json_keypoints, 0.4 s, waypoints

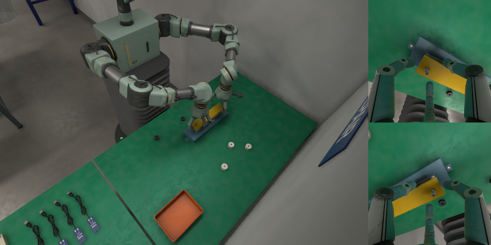R 531 30 900, 0 0 -100, -87 -49 0, 64, tips 0 -40 147, 35 20 147, -35 20 147. L 533 216 900, 0 0 -100, 86 -51 0, 64, tips 0 39 147, 35 -20 146, -35 -20 147. Base. Camera 914 -496 1787, -40 43 -81, 69 72 4
{"right": {"points": [531.1, 30.5, 1019.8, 567.4, 50.5, 899.6, 493.9, 9.6, 900.0], "thumb": [0.0, -39.8, 146.9], "index": [34.9, 20.0, 146.7], "middle": [-34.8, 20.0, 146.5]}, "left": {"points": [533.2, 215.6, 1019.7, 569.1, 194.2, 899.6, 497.1, 237.4, 899.7], "thumb": [0.0, 39.2, 147.0], "index": [35.0, -20.2, 146.5], "middle": [-35.1, -20.1, 146.8]}, "base": [0.0, 0.0, 0.000]}

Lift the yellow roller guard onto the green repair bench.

{"right": {"points": [530.1, 30.2, 1010.0, 558.4, 45.9, 889.9, 501.2, 14.0, 890.1], "thumb": [0.0, -28.1, 144.8], "index": [23.9, 13.6, 144.5], "middle": [-24.4, 13.9, 144.4]}, "left": {"points": [532.9, 215.6, 1009.6, 562.2, 197.7, 889.5, 503.1, 233.3, 889.7], "thumb": [0.0, 30.7, 145.8], "index": [24.5, -14.2, 145.2], "middle": [-27.2, -15.8, 145.7]}, "base": [0.0, -0.2, 0.000]}
